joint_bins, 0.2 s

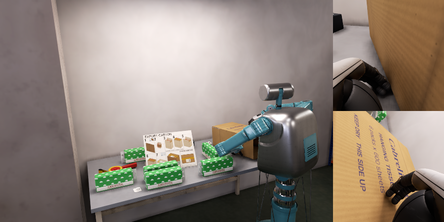R joints -31 95 33 113 96 -38 -24, 483 -374 974, 21 -7 -98, 72 68 11, 68, tips 18 9 125, 22 93 125, 4 90 125. L joints 59 21 -92 98 5 -43 122, 459 -83 785, -3 -69 -72, -100 -1 5, 59, tips 13 -11 124, 18 -86 125, 4 -84 125. Torso joints 279. Base. Camera -695 1517 1607, 79 -57 -21, -59 -80 -5

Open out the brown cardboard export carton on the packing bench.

128 131 127 130 123 128 136 140 128 126 128 127 126 128 128 128 128 126 129 129 129 125 128 129 155 128 128 128 128 128 128 128 128 128 128 128 128 128
